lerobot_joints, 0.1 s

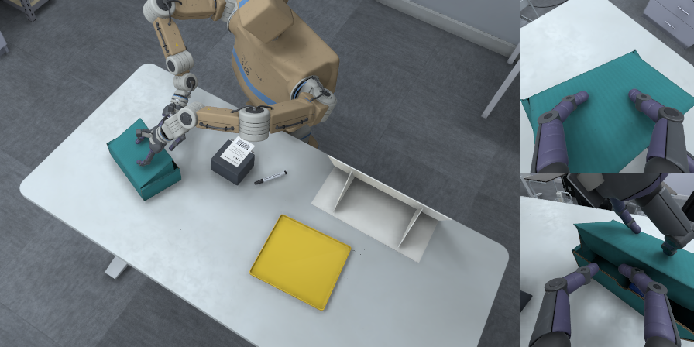R joints 119 9 -122 111 -23 -40 -128, 510 32 103, 68 53 -51, 61 -79 0, 29, tips 0 -21 146, 0 25 148. L joints 118 7 -116 72 -38 7 -126, 606 15 116, 49 -41 -77, -43 -88 20, 59, tips 0 40 146, 0 -36 146. Torso joints 313. Base. Camera 884 1025 1602, -33 -41 -85, -82 57 5
{"right_j1.pos": 118.9, "right_j2.pos": 9.0, "right_j3.pos": -122.5, "right_j4.pos": 110.8, "right_j5.pos": -22.9, "right_j6.pos": -39.5, "right_j7.pos": -128.2, "right_grip.pos": 23, "right_thumb_x.pos": 0.0, "right_thumb_y.pos": -20.8, "right_thumb_z.pos": 145.8, "right_index_x.pos": 0.0, "right_index_y.pos": 24.7, "right_index_z.pos": 147.7, "left_j1.pos": 118.0, "left_j2.pos": 6.6, "left_j3.pos": -116.3, "left_j4.pos": 72.5, "left_j5.pos": -38.1, "left_j6.pos": 6.7, "left_j7.pos": -126.1, "left_grip.pos": 47, "left_thumb_x.pos": 0.0, "left_thumb_y.pos": 40.0, "left_thumb_z.pos": 145.9, "left_index_x.pos": 0.0, "left_index_y.pos": -36.0, "left_index_z.pos": 146.0, "t1.pos": 313.1, "forward.pos": 0.0, "left.pos": 0.0, "turn_left.pos": 0.0}

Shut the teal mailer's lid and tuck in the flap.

{"right_j1.pos": 117.9, "right_j2.pos": 9.0, "right_j3.pos": -123.1, "right_j4.pos": 110.8, "right_j5.pos": -21.7, "right_j6.pos": -40.6, "right_j7.pos": -129.3, "right_grip.pos": 28, "right_thumb_x.pos": 0.0, "right_thumb_y.pos": -21.6, "right_thumb_z.pos": 145.8, "right_index_x.pos": 0.0, "right_index_y.pos": 30.7, "right_index_z.pos": 148.7, "left_j1.pos": 117.4, "left_j2.pos": 7.0, "left_j3.pos": -117.3, "left_j4.pos": 74.3, "left_j5.pos": -36.6, "left_j6.pos": 5.3, "left_j7.pos": -128.5, "left_grip.pos": 46, "left_thumb_x.pos": 0.0, "left_thumb_y.pos": 38.2, "left_thumb_z.pos": 146.0, "left_index_x.pos": 0.0, "left_index_y.pos": -37.1, "left_index_z.pos": 147.0, "t1.pos": 312.8, "forward.pos": 0.0, "left.pos": -0.1, "turn_left.pos": 0.0}
